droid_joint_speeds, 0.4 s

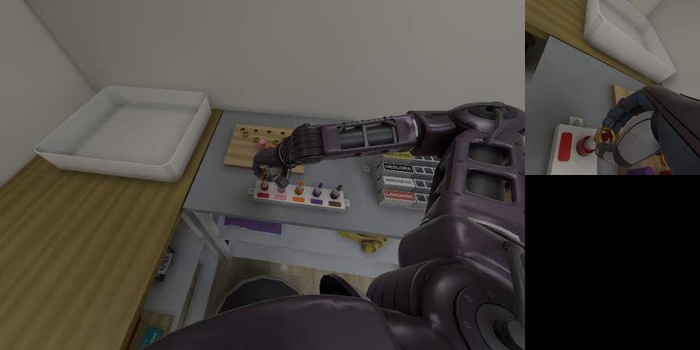R joints 90 58 -105 132 52 -51 49, 420 -102 83, 1 0 -100, 79 62 1, 18, tips 13 23 104, 20 54 105, 5 55 105, -8 36 47, -18 35 43. Torso joints 612. Head -14 54. Camera 121 -20 523, 56 -14 -81, -25 -97 0

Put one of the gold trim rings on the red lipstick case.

[-0.21, -0.04, -0.03, -0.08, -0.25, 0.08, 0.07, 0.95, 0.000, 0.000, 0.000, 0.000, 0.000, 0.000, 0.000, 0.000, 0.000, 0.000, 0.000, 0.000, 0.000, 0.000, 0.000, 0.000, 0.00, 0.00]
